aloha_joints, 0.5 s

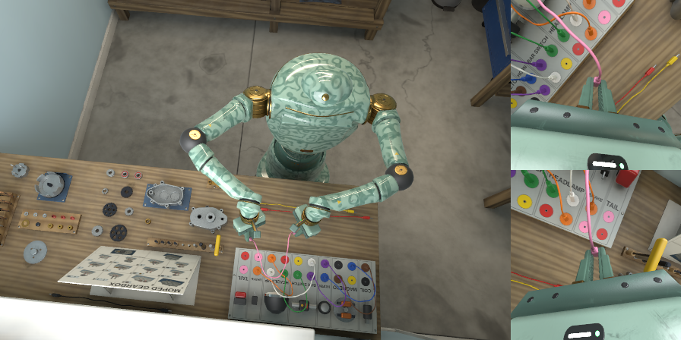R joints 124 46 -113 103 106 -78 47, 591 -232 143, 42 2 -91, 51 -83 22, 11. L joints 116 9 -101 83 118 -77 33, 560 -53 144, 25 -25 -93, -88 -47 -11, 11. Torso joints 266. Base. Camera 800 -202 1477, -34 -2 -94, -7 100 1
[2.022, 0.163, -1.757, 1.453, 2.051, -1.345, 0.580, 0.10, 2.171, 0.800, -1.973, 1.801, 1.846, -1.357, 0.812, 0.10, 0.266, 0.000, 0.000, 0.000]

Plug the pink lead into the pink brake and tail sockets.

[1.880, -0.035, -1.661, 1.112, 1.816, -1.061, 0.532, 0.00, 2.039, 0.818, -1.882, 1.632, 1.602, -1.065, 0.895, 0.00, 0.266, 0.000, 0.000, 0.000]
